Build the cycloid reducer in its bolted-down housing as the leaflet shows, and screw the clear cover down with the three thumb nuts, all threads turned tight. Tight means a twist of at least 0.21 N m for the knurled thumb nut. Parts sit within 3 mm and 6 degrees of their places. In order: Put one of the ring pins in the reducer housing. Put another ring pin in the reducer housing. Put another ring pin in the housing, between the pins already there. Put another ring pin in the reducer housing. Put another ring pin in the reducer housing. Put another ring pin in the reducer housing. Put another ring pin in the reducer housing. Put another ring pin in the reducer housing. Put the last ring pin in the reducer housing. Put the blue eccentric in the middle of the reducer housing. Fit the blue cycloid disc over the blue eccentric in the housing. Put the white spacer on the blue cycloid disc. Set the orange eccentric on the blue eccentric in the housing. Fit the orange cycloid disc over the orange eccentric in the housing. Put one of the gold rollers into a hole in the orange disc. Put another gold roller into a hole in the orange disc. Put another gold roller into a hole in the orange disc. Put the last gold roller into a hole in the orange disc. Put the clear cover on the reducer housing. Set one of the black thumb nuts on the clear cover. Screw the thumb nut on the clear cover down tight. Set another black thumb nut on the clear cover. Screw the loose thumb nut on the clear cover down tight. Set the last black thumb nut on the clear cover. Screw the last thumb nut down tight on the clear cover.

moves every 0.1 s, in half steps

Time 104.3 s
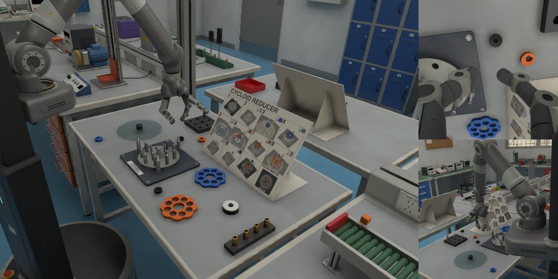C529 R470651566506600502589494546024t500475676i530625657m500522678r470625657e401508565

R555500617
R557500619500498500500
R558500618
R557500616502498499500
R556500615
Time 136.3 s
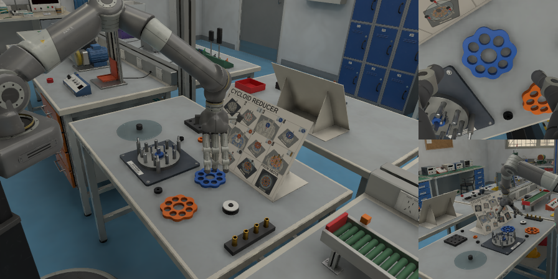C529 R506657498499600500505500400126t500425676i530625657m500574678r470624657e422540515

R510558493500520497500
R503542498
R502520499500500500500
R500506500500500500500
hold
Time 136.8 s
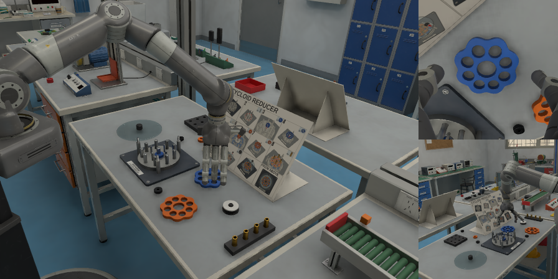C529 R508667497499600500495500400126t500425676i530625657m500574678r470624657e426547516

hold
hold
R499506498
R497514500
R497524500
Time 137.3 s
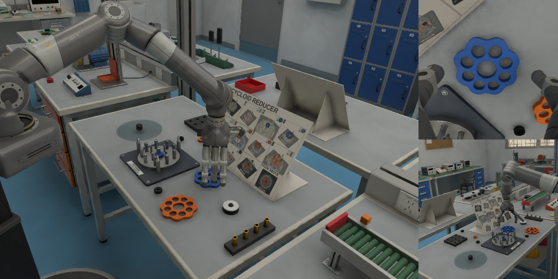C529 R508668497500600500495500400126t500425676i530625657m500574678r470624657e426547516

R498534501
R500540500e506528505
R500538500e506528505
R499528498
R500516500
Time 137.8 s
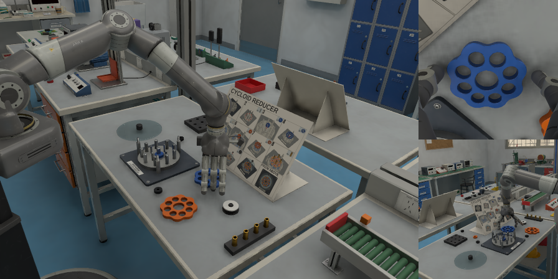C529 R507678497499600500495500400126t500425676i530625657m500574678r470624657e428554517

hold
R500502500
hold
Rt500505500m500494500
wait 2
Rm500493500
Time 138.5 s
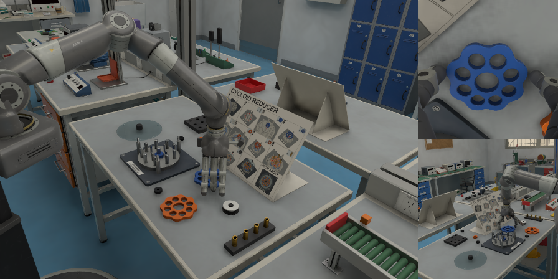C529 R508678497500600500495500400118t500428676i530625657m500570677r470624657e428554517

hold
Rt500503500m500493501
Rt500498500m500493501
Rt500498500m500493501
Rt500503501i500499501m500492501r500499501
Rt500511501i500493506m500483501r500495504
Rt500517501m500473500r500493506
R500502503t500517501i500492506m500472499r500493506
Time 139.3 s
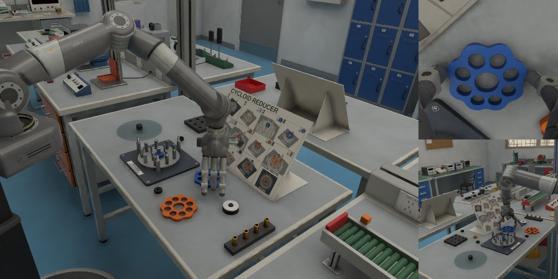C529 R508678497500600499495499400111t500430676i530619662m500564678r470619661e428554517

Rt500518501i500492506m500471499r500492506
Ri500492506m500471499r500492506
Ri500492505r500492506
Ri500492505r500492505
Ri500492505r500493505
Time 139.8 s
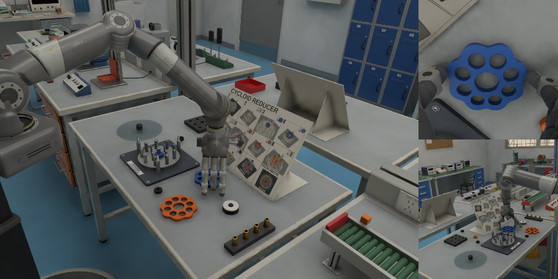C529 R508678497500600499495499400111t500430676i530607670m500564678r470607670e428554517

R500496500i500492505r500496503
R500488500i500492505r500496502
R500466500i500493504r500502499
R498442501502498499500
R491424504500490500500
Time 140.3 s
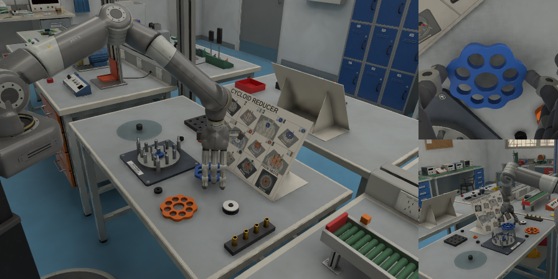C529 R507669497500600500497500400110t500430676i530597676m500564678r470605672e426549517

R478414510498476501500
R463418524498458501500
R445434533500438503500
R434458539500426503500
R429478542500422503500e451446496
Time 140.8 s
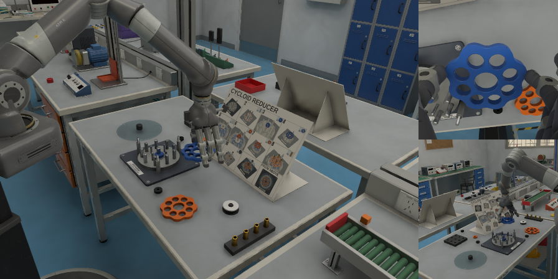C529 R494652505500600500547500412111t500429676i530597676m500563678r470607671e414529515

R428492543497420502500e453454496
R428498543497420502500e460456492
R428498541498420501500e463458489
R428500541498420501500e464462486
R428500543497420502500
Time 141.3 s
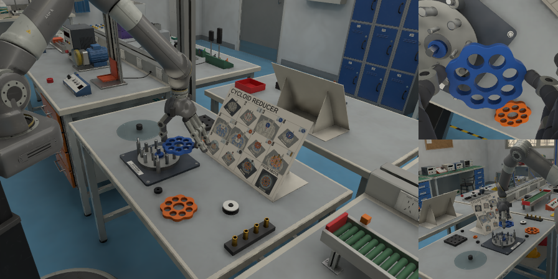C529 R474652517501600498596499471111t500429676i530597676m500563678r470607671e402517512

R428498543497420502500
R429498542498420501500
R428500541498422501500
R433500537498430501500
R444502532498442501500
